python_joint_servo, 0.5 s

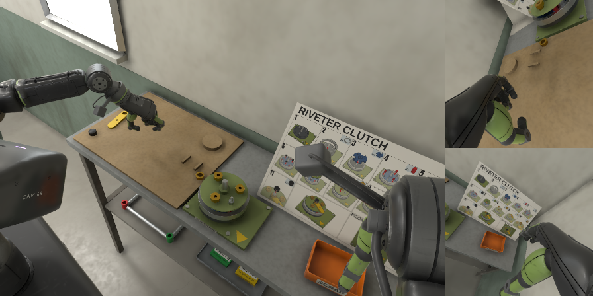R joints 6 124 38 98 -61 87 -152, 357 -338 383, 0 0 -100, 100 0 0, 96, tips 15 -12 123, 21 106 124, 4 106 125, -13 107 122, -28 104 102. L joints 101 76 -96 103 102 -57 -24, 482 336 78, 10 7 -99, -68 73 -1, 23, tips 17 -21 106, 17 -74 107, 6 -44 74, -10 -40 66, -22 -39 60. Torso joints 322. Base. Camera 79 -305 736, 56 44 -70, 67 -74 7
right.servo_j([0.103, 2.171, 0.660, 1.718, -1.065, 1.525, -2.658])
right.gripper.move(0.096)
right.move_thumb(0.015, -0.012, 0.123)
right.move_index(0.021, 0.106, 0.124)
right.move_middle(0.004, 0.106, 0.125)
right.move_ring(-0.013, 0.107, 0.122)
right.move_little(-0.028, 0.104, 0.102)
left.servo_j([1.769, 1.328, -1.668, 1.799, 1.780, -0.999, -0.427])
left.gripper.move(0.023)
left.move_thumb(0.017, -0.021, 0.106)
left.move_index(0.017, -0.074, 0.107)
left.move_middle(0.006, -0.044, 0.074)
left.move_ring(-0.010, -0.040, 0.066)
left.move_little(-0.022, -0.039, 0.060)
torso.move(0.322)
base.move(0.000, 0.000, 0.000)

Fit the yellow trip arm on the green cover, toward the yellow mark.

left.servo_j([1.643, 1.379, -1.593, 1.392, 2.112, -1.217, -1.237])
left.gripper.move(0.024)
left.move_thumb(0.017, -0.020, 0.106)
left.move_middle(0.006, -0.044, 0.075)
left.move_ring(-0.009, -0.040, 0.066)
left.move_little(-0.021, -0.039, 0.060)
